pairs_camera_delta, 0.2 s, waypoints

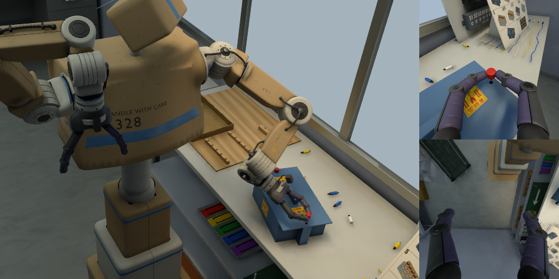R -268 44 1105, -7 80 60, 84 -27 46, 126, tips 0 -74 146, 0 74 147. L 318 244 1548, 78 63 -2, -44 51 -74, 13, tips 0 19 146, 0 -11 145. Base. Camera 1222, 7 -80 -59

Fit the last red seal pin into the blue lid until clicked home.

R: position x=+0 y=+0 z=+0 rotation rx=-0.1 ry=+0.0 rz=+0.0 | L: position x=+0 y=+7 z=+6 grip=-13 thumb thumb_x=+0 thumb_y=-7 thumb_z=-2 index index_x=+0 index_y=+10 index_z=-4 | base forward=+0 left=+0 turn_left=+0.0
